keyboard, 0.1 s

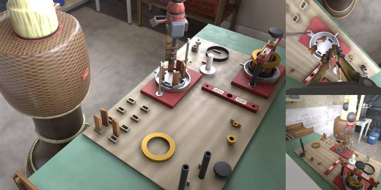R 117 645 901, 0 100 0, -15 0 99, 8. Camera 1530, 0 69 73, 100 0 0

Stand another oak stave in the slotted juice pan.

> f2 x8
